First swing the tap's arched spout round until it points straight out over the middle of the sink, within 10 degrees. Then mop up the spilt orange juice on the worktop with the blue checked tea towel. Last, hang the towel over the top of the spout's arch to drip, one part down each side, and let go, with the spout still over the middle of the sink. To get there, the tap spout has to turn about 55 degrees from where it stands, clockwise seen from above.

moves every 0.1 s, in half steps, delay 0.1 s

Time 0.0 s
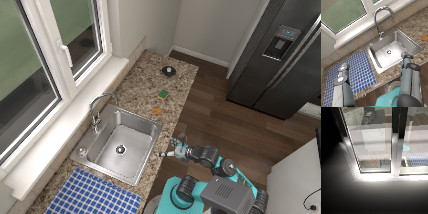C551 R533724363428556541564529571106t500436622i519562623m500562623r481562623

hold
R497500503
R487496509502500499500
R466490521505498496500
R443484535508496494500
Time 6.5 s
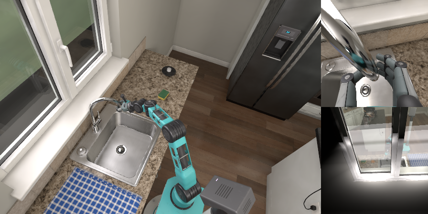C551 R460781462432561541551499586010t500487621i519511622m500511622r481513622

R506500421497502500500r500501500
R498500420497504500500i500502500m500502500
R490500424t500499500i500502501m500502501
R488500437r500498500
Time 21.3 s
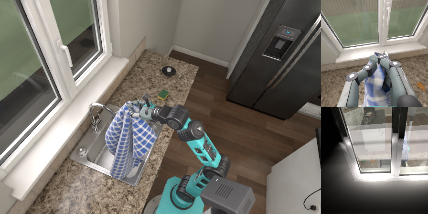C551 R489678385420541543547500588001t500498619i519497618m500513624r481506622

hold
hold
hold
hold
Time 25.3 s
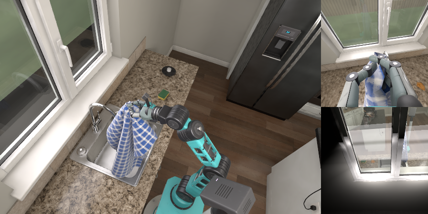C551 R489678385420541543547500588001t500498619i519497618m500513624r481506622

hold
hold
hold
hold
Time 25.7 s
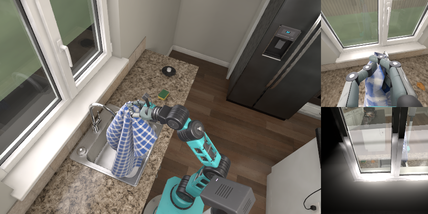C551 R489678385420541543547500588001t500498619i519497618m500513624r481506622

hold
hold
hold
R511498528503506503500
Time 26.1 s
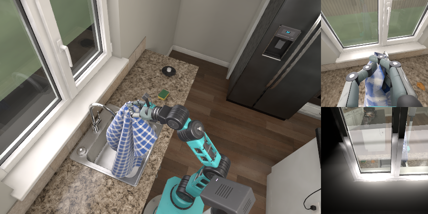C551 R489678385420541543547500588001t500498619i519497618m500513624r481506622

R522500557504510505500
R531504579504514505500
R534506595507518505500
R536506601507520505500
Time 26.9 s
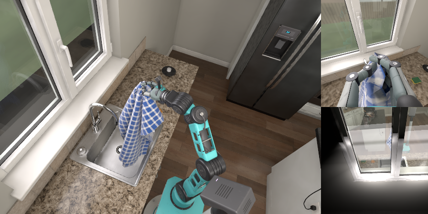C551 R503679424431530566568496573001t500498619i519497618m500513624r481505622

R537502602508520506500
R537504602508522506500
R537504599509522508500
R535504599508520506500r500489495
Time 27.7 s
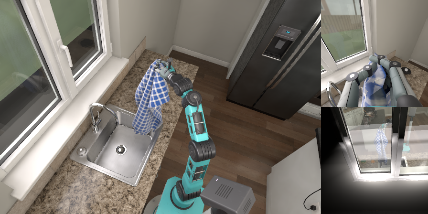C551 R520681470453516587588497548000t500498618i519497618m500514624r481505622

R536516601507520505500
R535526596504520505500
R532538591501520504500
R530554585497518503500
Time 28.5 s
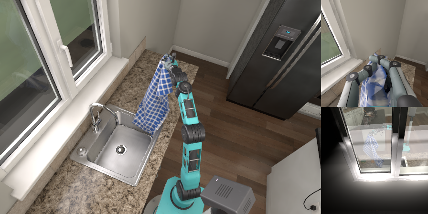C551 R533705506475520595597500526000t500499618i519497618m500514625r481506622

R507604518480504496500
R503604510479502494500
R500608503476502494500
R500608500478500495500
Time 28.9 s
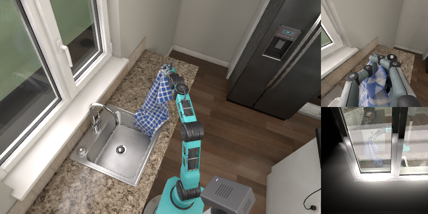C551 R534729509478536591597500524000t500499618i519497618m500514625r481506622

R499606498478500495500
R500606500478500495500
R499606498479500494500
R502608499482500494500
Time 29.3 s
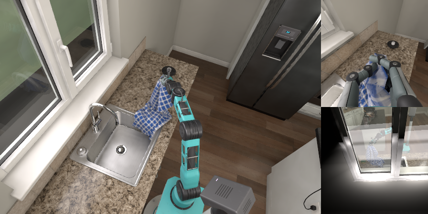C551 R534753509480551583597500524000t500499618i519497618m500514625r481506622

R500608500483500496500
R500608500485500497500
R500608500489500499500
R502608499493500498500
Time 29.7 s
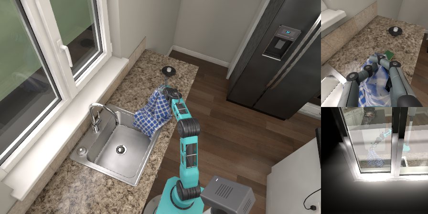C551 R534778509481560577597500524000t500499618i519497618m500514625r481505622

R502608499493500498500
R499608498t500512493i500501501m500483493r500490496
R499608498496500498500t500507497i500504502m500487495r500494497
R499604498t500503499i500506503m500489496r500496498
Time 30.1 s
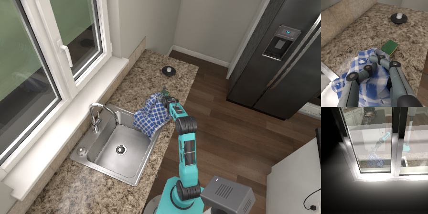C551 R534802509482563575597500524000t500499618i519498619m500514625r481506623

R500596500
R500578500498500501500
R502564499t500504498
R502554499i500501501
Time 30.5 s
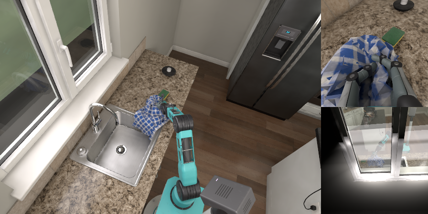C551 R534820509481564574597500524001t500498619i519502620m500514625r481506623

R500546500
R500526500
Rt500505498m500488496r500494498
Rt500508496i500499499m500486495r500493497
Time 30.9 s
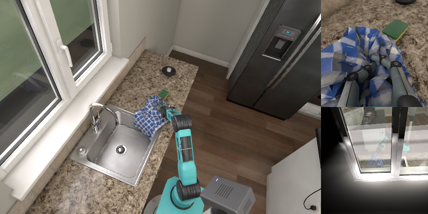C551 R534826509481564575597500524001t500498619i519501621m500514625r481506623

Rt500510495i500498499m500485495r500492497
Rt500512494i500497499m500484494r500491496
Rt500514492i500497499m500482493r500490495
Rt500516490i500496498m500481492r500488494
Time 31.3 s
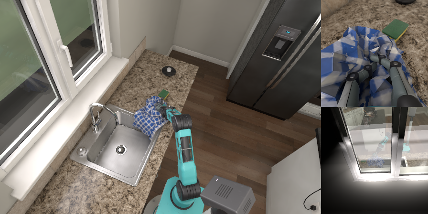C551 R534826509481564574597500524000t500499619i519499619m500514625r481506623

hold
R494502500
R475506498m500480492
R455510496
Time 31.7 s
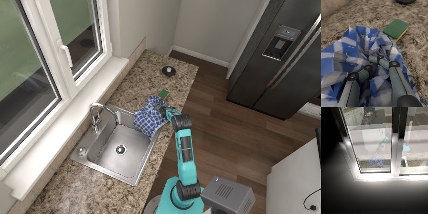C551 R531826508481564574597500524000t500499619i519496618m500514625r481506623

R454510484
R466510466
R491508455
R512504453
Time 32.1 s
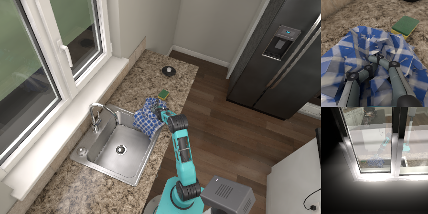C551 R525828502481564575597500524000t500499619i519496618m500514625r481506623

R533502461
R549500477
R553502497t500511494i500503502m500483494r500491496
R547502518t500512493i500502501m500483493r500490495
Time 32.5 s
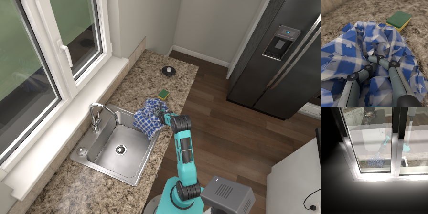C551 R534829497481564575597500524000t500499619i519496618m500514625r481506623

R530502535t500514491i500501500m500481492r500489495
R511502543t500516489i500498499m500480491r500487494
R486502546
R466502540t500513492i500500501m500481492r500489495
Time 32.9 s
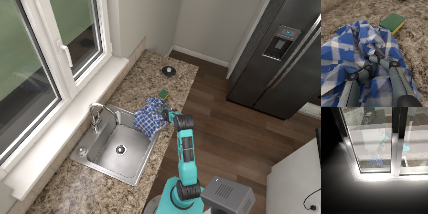C551 R537829506481564574597500524000t500500618i519496618m500514625r481506623

R450504522t500508496i500504502m500485494r500492497
R447502503t500505497i500505502m500486495r500494497
R454502484t500508496i500503501m500485494r500492496
R467504468t500510494i500500501m500484494r500490496
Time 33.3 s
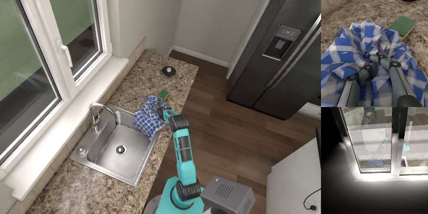C551 R527829507481564574597500524000t500499619i519500620m500514625r481506623

R489504457t500512493i500498499m500482493r500489495
R514502454t500514491i500497498m500481492r500488494
R534500463t500513492i500498499m500482493r500489495
R549502477t500507496i500502501m500486494r500493496
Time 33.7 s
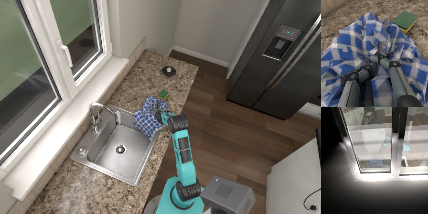C551 R528830498481564575597500524000t500499619i519497619m500514625r481505623

R553502497t500505498i500504502m500487495r500494497
R547502518
R530502535
R511502543
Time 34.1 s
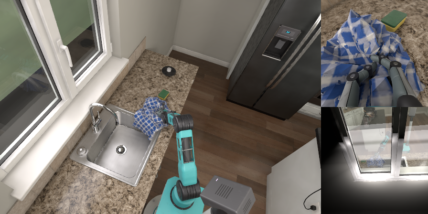C551 R538830501481564574597500524000t500498619i519500620m500514625r481506623

R485502544
R470502539
R475502524
hold
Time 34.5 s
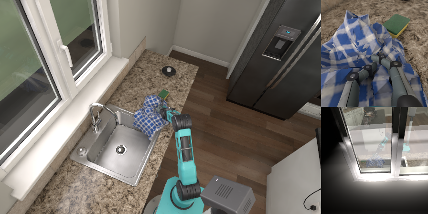C551 R534830508481564574597500524000t500499619i519500620m500514625r481506623

hold
Rt500508496i500499500m500486495r500493497
Rt500510495m500485494r500492496
Rt500512493i500497499m500483493r500490496
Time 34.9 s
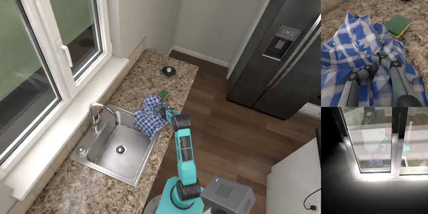C551 R534830508481564574597500524000t500499619i519500620m500514625r481506623

Rt500514491i500496498m500481492r500489494
R500494500t500516490i500496498m500480492r500487494
R499486498
R497478500503500500500t500513492i500501500m500482493r500489495
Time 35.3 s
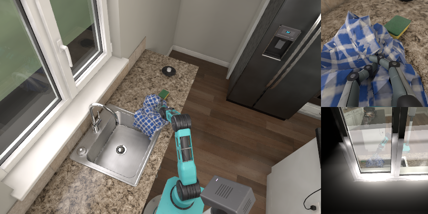C551 R534828508481564574597500524000t500499619i519496618m500514625r481505623

R497472500t500507496i500504502m500485494r500493497
R497464497503500500500t500505498i500505503m500487495r500494498
R497456497504500502500
R498448494504500502500
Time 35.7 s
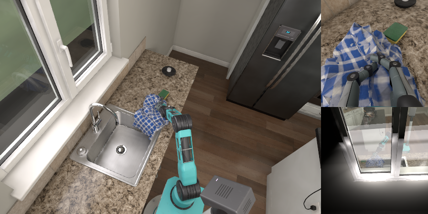C551 R533821508481562576597500524000t500499619i519500621m500514625r481506624

R498440494504500502500i500501500
R495434494506498500500m500486495
R495426494506498500500
R496418493506498500500
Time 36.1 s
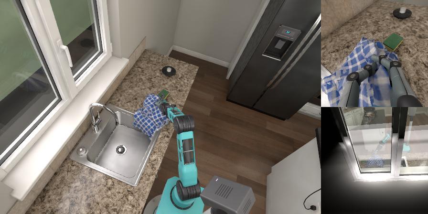C551 R532806506480559578597500525000t500498619i519501621m500514625r481506624

R495410494507500502500m500487495
R494402492507500502500
R492396491507498502500
R494394490508498503500t500507497r500493497
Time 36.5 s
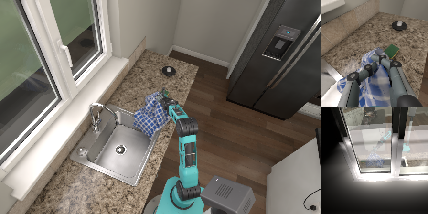C551 R531784504478554581597500526000t500498620i519501621m500514625r481506624

R494394490508498503500t500509495i500498499m500485494r500492496
R494394492508498501500t500511494i500497499m500484494r500491496
R494396492508498501500t500513492i500496498m500482493r500489495
R492394491508498503500t500515490i500496498m500481492r500488494
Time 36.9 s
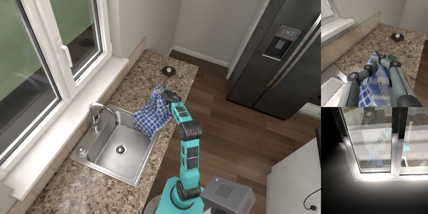C551 R529761502476549584596500527000t500499619i519499620m500514626r481505623

R492392491508498503500t500517489i500496498m500480491r500487493
R492394491510498502500
R491394489510498502500t500517489
R488396489510498502500m500479491
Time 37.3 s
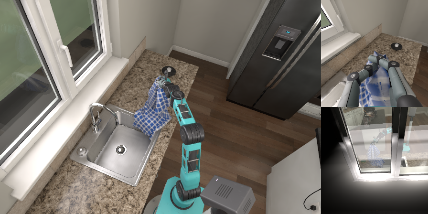C551 R527737500474542587596500529000t500499619i519495618m500514625r481505623

R482398489511498504500
R477402488511496504500
R473408486512494505500
R466414484514494507500
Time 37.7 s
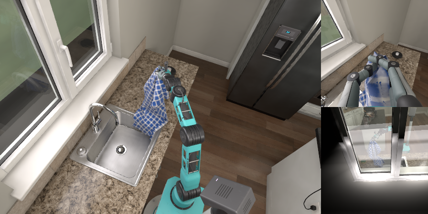C551 R523715497470534589595501531000t500499619i519495618m500514625r481504623

R459418483514494507500
R452424481515492508500
R446430480516490510500
R438434477519490510500
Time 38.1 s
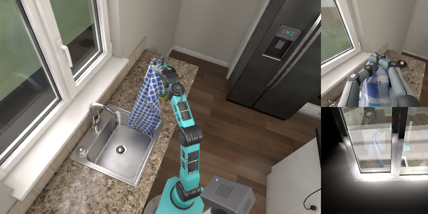C551 R512698493463522590593503537000t500499619i519495618m500514625r481504623

R432440476519488510500
R427446476520488512500
R421454475520488512500
R413460472523486512500
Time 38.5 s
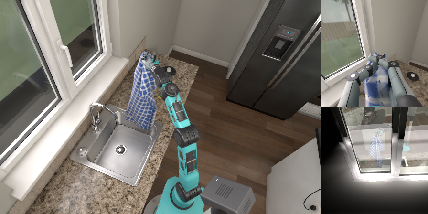C551 R496686487454506589589504546000t500499619i519495618m500514625r481504623

R411466473523484512500
R414470473522484513500
R418476475519486513500
R424480478518488511500
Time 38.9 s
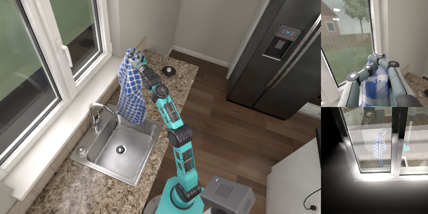C551 R476679481445487582583503556000t500499619i519495618m500513625r481504622

R431482480518488511500
R438484482516488510500
R446486483514490507500
R454488486511492507500
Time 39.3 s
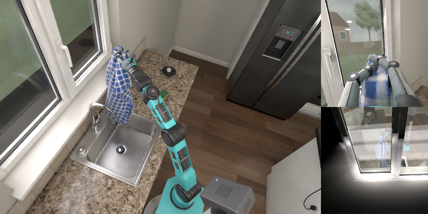C551 R462675477439475575578501563000t500499619i519495618m500513625r481504622

R460490490511494507500r500489495
R467492492510494505500
R472492492507494505500
R482494494505496503500
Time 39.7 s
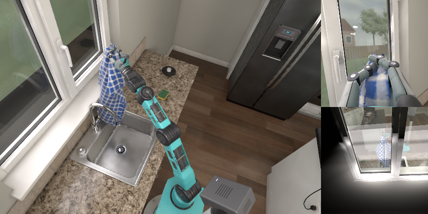C551 R454673475437467571575500566000t500499619i519495618m500513625r481503622

R486496496504498502500
hold
hold
hold
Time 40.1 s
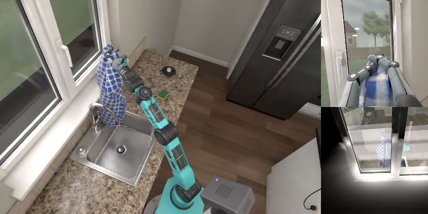C551 R453673475437466570574500567000t500499619i519495618m500513625r481503622

hold
hold
hold
hold
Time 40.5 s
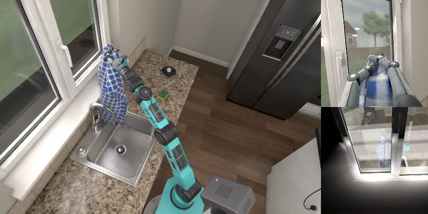C551 R453673475437466570574500567000t500499619i519495618m500513625r481503622

hold
hold
hold
hold
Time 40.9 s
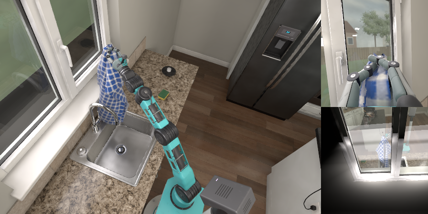C551 R453673475437466570574500567000t500499619i519495618m500513625r481503622

hold
hold
hold
hold
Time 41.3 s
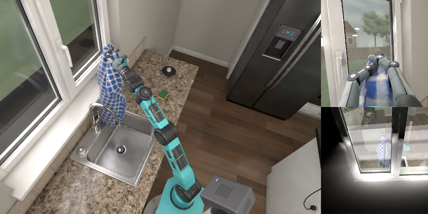C551 R453673475437466570574500567000t500499619i519495618m500513625r481503622

hold
hold
hold
hold
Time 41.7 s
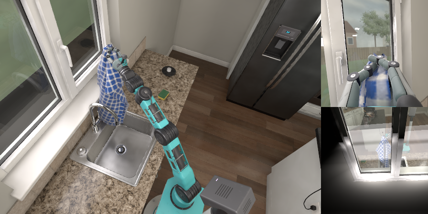C551 R453673475437466570574500567000t500499619i519495618m500513625r481503622

hold
hold
hold
hold
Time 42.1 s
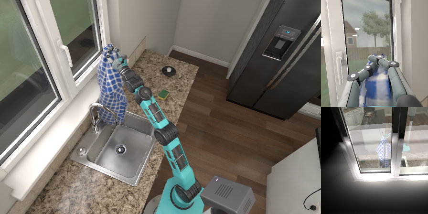C551 R453673475437466570574500567000t500499619i519495618m500513625r481503622

hold
hold
hold
hold
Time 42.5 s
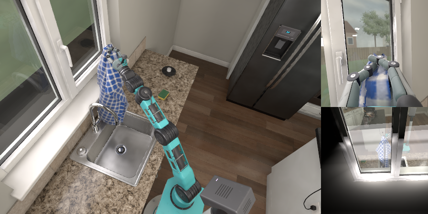C551 R453673475437466570574500567000t500499619i519495618m500513625r481503622

hold
hold
hold
hold
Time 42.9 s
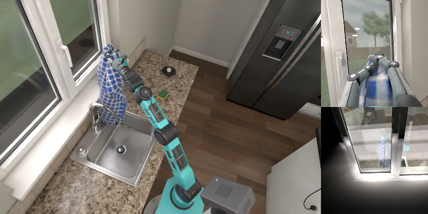C551 R453673475437466570574500567000t500499619i519495618m500513625r481503622

hold
R525504510497504500500
R554508523493510498500
R578508533490514495500
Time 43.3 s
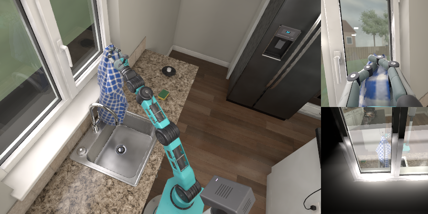C551 R458674477439468573577501564000t500499619i519495618m500513625r481503622

R589512540488516495500
R599512542488516495500
R599516542486516493500
R597514543486518493500
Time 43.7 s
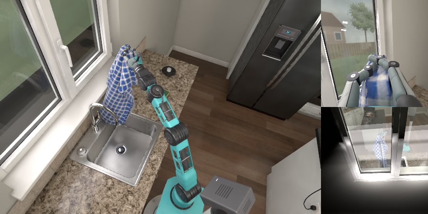C551 R479677486447478582584503555000t500499619i519495618m500513625r481504622

R597514543486518493500
R597514543488518492500
R596514542488518492500
R594522543486518493500
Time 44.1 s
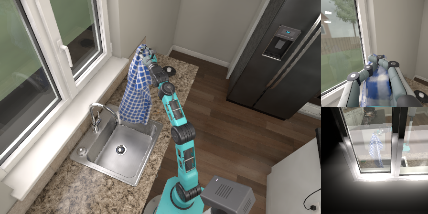C551 R501681496458490590591502542000t500499619i519495618m500513626r481504622

R595528540485516495500
R588538538484516493500
R584548536482516491500
R575564533479514491500
